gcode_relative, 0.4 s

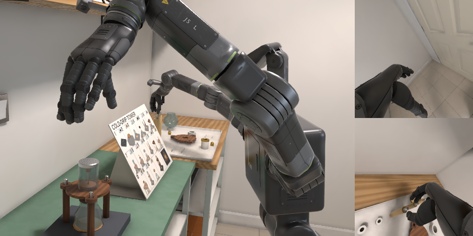R 417 -845 179, 1 -3 -100, 46 -89 3, 30, tips 15 24 125, 24 70 125, 6 70 125, -10 41 66, -22 39 60. L 519 479 468, 0 0 -100, -47 -88 0, 96, tips 15 12 123, 21 -106 124, 4 -106 125, -13 -107 122, -28 -104 102. Base. Camera 410 1068 597, -6 -97 -23, -100 4 6

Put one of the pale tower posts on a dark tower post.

T1 G91 G1 X0.1 Y1.5 Z-30.8 A0.2 B-0.4 C0.0 S30.2
